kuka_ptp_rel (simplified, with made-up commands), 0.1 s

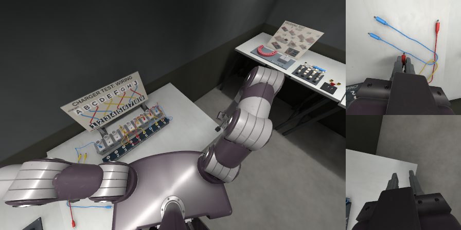R joints 37 25 40 111 0 -24 0, 365 -421 183, 37 -28 -89, -61 -80 0, 32. L joints 83 49 24 113 55 -13 51, 55 486 95, -17 4 -98, -16 99 7, 11. Torso joints 848. Base. Camera 8 -10 909, 52 -8 -85, -15 -99 0

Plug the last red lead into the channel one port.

R: PTP_REL {A1 0.03, A2 0.01, A3 0.00, A4 -0.01, A5 -0.05, A6 0.00, A7 0.02}
L: PTP_REL {A1 0.12, A2 -2.81, A3 4.05, A4 -1.80, A5 -3.98, A6 0.92, A7 3.92}
L: GRIP(0.0)
